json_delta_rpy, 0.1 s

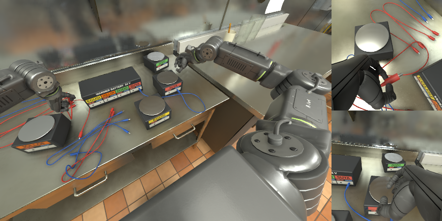R 561 -357 209, 21 50 -84, 94 -34 3, 10, tips 14 24 90, 15 55 91, 5 36 63, -8 34 55, -18 32 50. L 631 133 169, 39 -49 -78, -3 -85 52, 3, tips 16 -28 90, 15 -49 92, 5 -37 54, -8 -35 48, -18 -35 44. Base. Head -30 51. Camera 120 -40 552, 54 -32 -78, -51 -86 0

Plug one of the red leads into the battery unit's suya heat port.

{"right": {"position": {"x": -0.2, "y": 1.7, "z": 0.7}}, "left": {"position": {"x": -0.2, "y": 1.6, "z": -0.1}, "grip": 0.00}, "base": {"forward": 1.1, "left": -5.3, "turn_left": 0.0}}
